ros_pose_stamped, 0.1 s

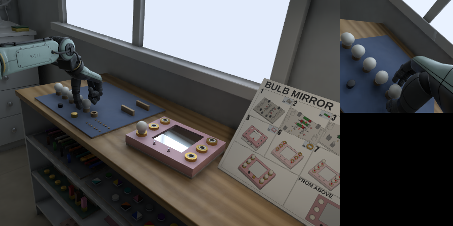R 521 164 47, 0 0 -100, 97 25 0, 48, tips 19 23 149, 31 90 150, 8 90 150, -13 49 80. Base. Camera -21 -716 498, 69 58 -43, 67 -74 9
pose: {position: {x: 0.5215, y: 0.1636, z: 0.0475}, orientation: {x: -0.612, y: -0.791, z: 0.001, w: 0.001}}
gripper: {position: 0.0477}
thumb: {thumb_x: 0.0191, thumb_y: 0.0229, thumb_z: 0.1490}
index: {index_x: 0.0307, index_y: 0.0898, index_z: 0.1502}
middle: {middle_x: 0.0084, middle_y: 0.0897, middle_z: 0.1498}
ring: {ring_x: -0.0133, ring_y: 0.0487, ring_z: 0.0796}
base: {forward: 0.0000, left: 0.0000, turn_left: 0.000}

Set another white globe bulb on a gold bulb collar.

pose: {position: {x: 0.5214, y: 0.1637, z: 0.0478}, orientation: {x: -0.612, y: -0.791, z: 0.000, w: 0.001}}
gripper: {position: 0.0439}
thumb: {thumb_x: 0.0191, thumb_y: 0.0269, thumb_z: 0.1490}
index: {index_x: 0.0307, index_y: 0.0868, index_z: 0.1502}
middle: {middle_x: 0.0084, middle_y: 0.0877, middle_z: 0.1498}
ring: {ring_x: -0.0133, ring_y: 0.0487, ring_z: 0.0793}
